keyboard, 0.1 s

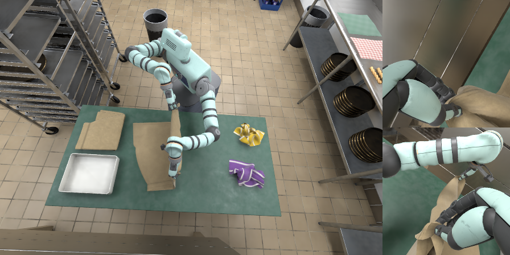R -34 830 527, 29 96 1, 3 0 -100, 0, tips 14 38 102, 18 48 106, 3 44 104. L -23 942 170, 20 98 -4, 20 0 98, 0, tips 13 -28 105, 18 -41 105, 4 -40 105. Base. Camera 1147, 6 90 43, 100 -7 0

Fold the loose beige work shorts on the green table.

R> d6 f5 j1 L> d6 f5 x1
